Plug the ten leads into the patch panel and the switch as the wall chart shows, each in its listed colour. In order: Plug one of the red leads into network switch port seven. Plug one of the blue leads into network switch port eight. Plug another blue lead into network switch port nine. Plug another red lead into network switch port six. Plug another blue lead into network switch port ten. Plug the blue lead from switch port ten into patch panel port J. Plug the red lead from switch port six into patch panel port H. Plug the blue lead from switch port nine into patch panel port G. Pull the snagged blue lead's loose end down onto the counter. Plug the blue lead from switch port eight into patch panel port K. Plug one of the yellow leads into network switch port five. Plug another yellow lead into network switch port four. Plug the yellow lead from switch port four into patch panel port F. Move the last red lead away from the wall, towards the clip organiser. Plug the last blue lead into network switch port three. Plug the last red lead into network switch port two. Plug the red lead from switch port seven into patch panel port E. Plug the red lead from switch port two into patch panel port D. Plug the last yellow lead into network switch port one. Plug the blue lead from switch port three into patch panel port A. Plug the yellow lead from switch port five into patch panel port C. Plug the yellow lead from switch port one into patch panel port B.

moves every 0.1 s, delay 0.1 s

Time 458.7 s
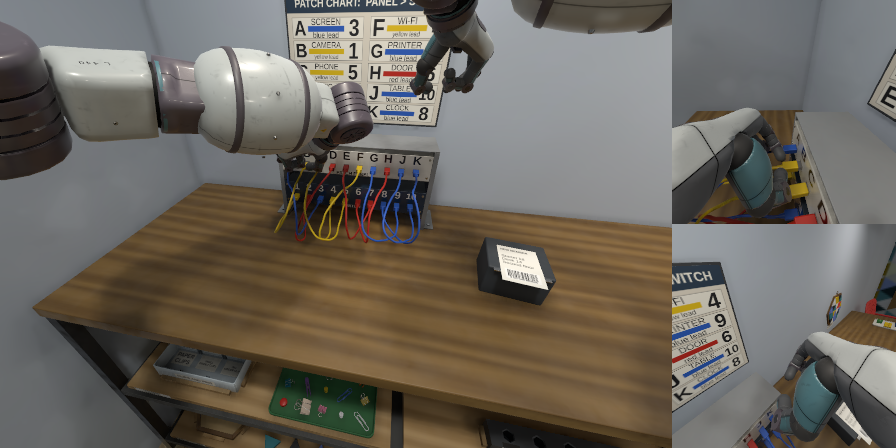C535 R548523397486584553596500526014t524534633i526583635m509554593e621490295 L475573418501583556600503495006t520461633i527427637m509444578e417512315 E495534

L500501496t503504500i499496499m500501510
Lt503500500m500501509
Lt502499500m499500506
Lt502498501m499500504
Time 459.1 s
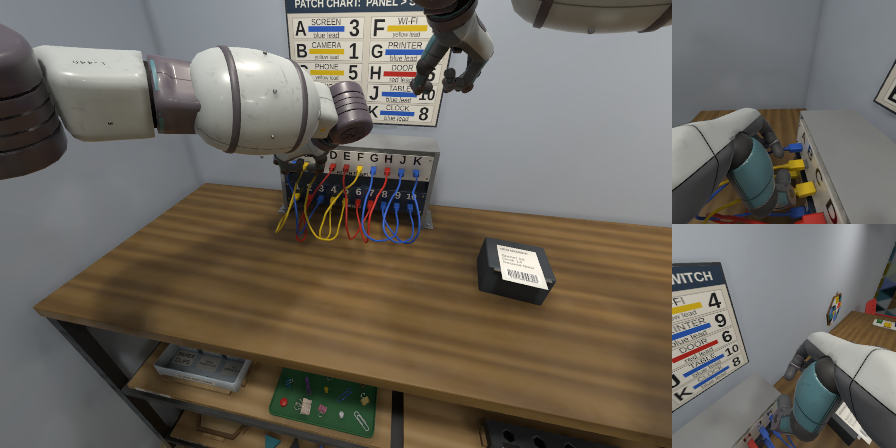C535 R548523397486584553596500526014t524534633i526583635m509554593e621490295 L474573417501584554600503495010t524464633i526421635m509446591e416512314 E495534

Li500501500
Lt500498500i501504500
Lt499496500i501505500
Lt499496500i501505500
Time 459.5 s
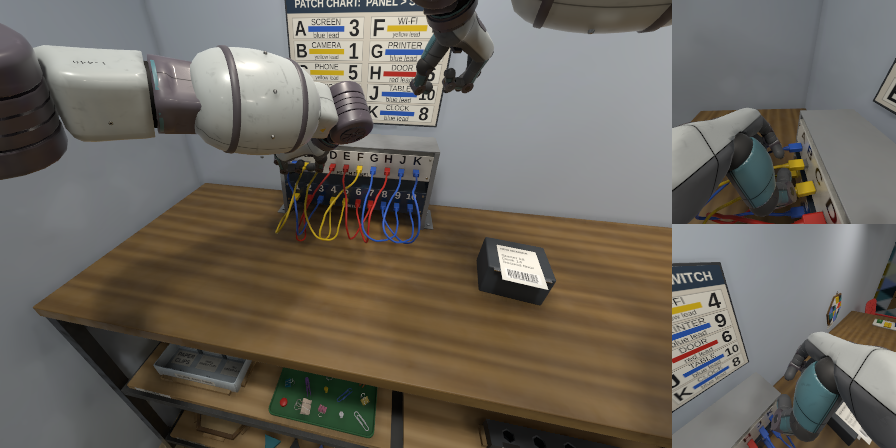C535 R548523397486584553596500526014t524534633i526583635m509554593e621490295 L475573417501584554600503495008t525463633i527423636m508446592e416512314 E495534

Lt499496500i500505500
Lt499496500i500505500
Li500505500
Lt500496500i501505500
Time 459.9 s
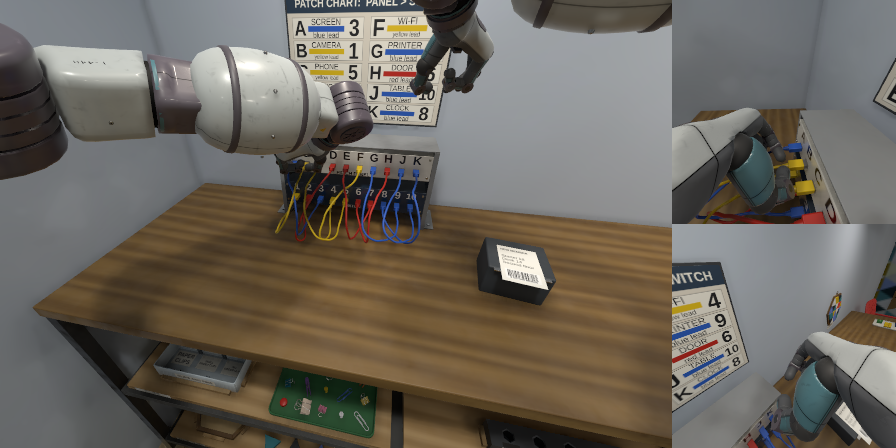C535 R548523397486584553596500526014t524534633i526583635m509554593e621490295 L475573417501584554600503495000t524458634i527429636m508446592e416512314 E495534

Lt500495499i501505499
Lt500500499i501505499
Li501505499
L500501501
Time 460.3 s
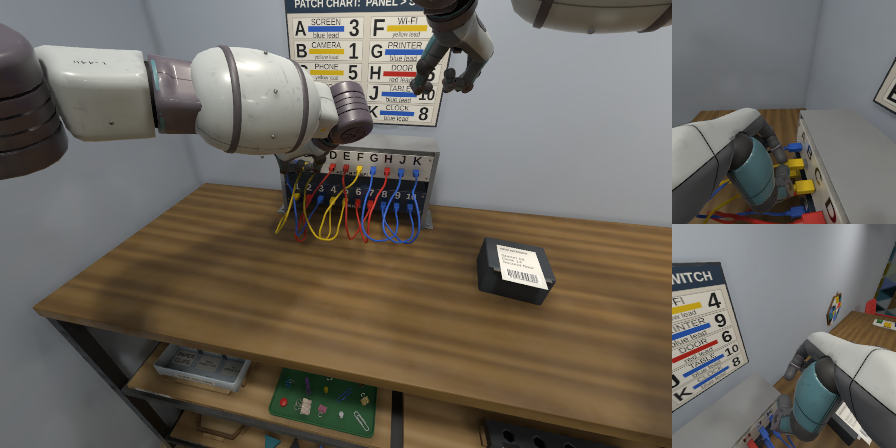C535 R548523397486584553596500526014t524534633i526583635m509554593e621490295 L475573417501584554600503495000t524457634i528434636m508446592e416512315 E495534

L501501504t500495498i500502498
L502502507t501487495i501507495m500500497
L502502509t502480491i502513491m501500496
L502503510t503477488i504518489
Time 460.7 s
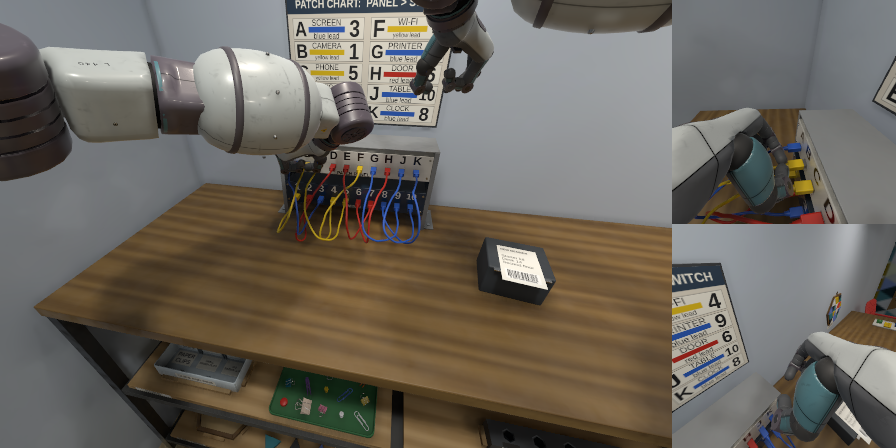C534 R548522397486584553596500526014t524534633i526583635m509554593e621490295 L475573418501584554600503495000t524455633i528436634m508446591e417512315 E495534

L502504511m500500496
L502505510m500500496
Li504519488m500500496
Lm500500496
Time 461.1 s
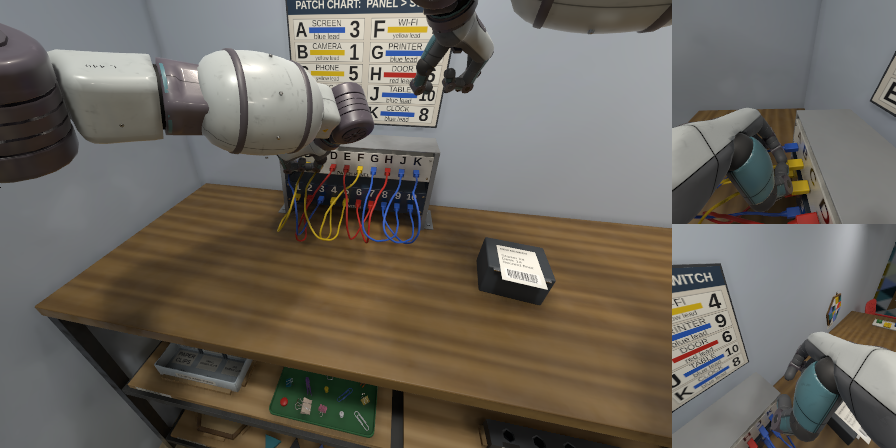C534 R548522397486584553596500526014t524534633i526583635m509554593e621490296 L475573419501584555600503495000t524453633i528436634m509446586e418513316 E495534

Lm500500496
Lm500500496
Lm500500497
Lm500499498
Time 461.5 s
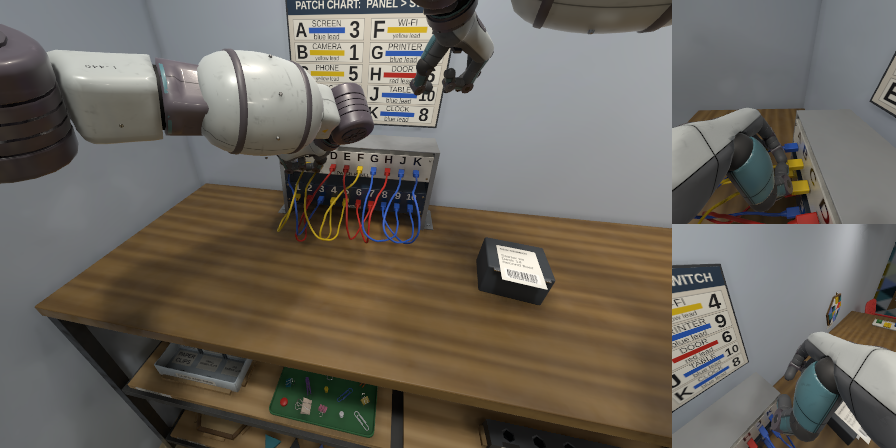C534 R548522397486584553596500526014t524534633i526583635m509554593e621490296 L475573419501583555600502495000t524453633i528436634m509446581e418513316 E495534

Lm500499498
Lm500499499
L501503506t503482489i504516490m500499500
L500501502t501494496i501503496m500501506
L500501500t500507500i498487501m500499509
L500501500t500513501i498482501m500501512
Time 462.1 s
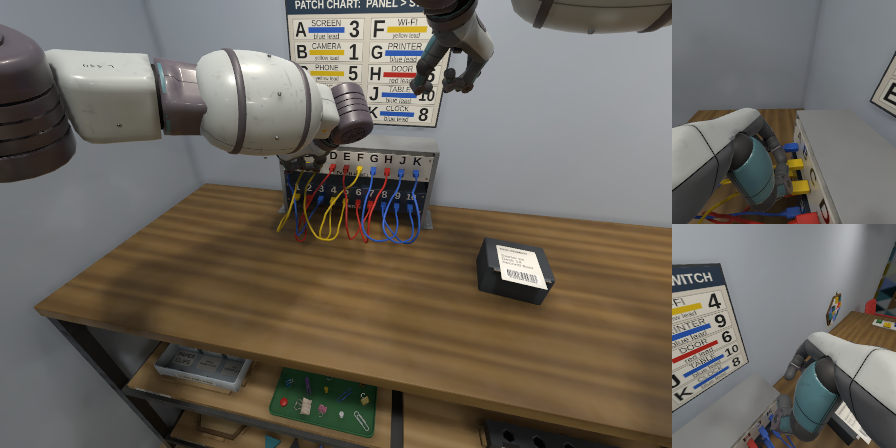C535 R548522397486584553596500526014t524534633i526583635m509554593e621490295 L475573419501583555600502495000t524453633i528436634m509445580e418513315 E495534

L499498497t500515502i497481502
L498493492t501514502i498487501m500501505
L496486485t500509500i499492501
L494478479t500503499i500500501
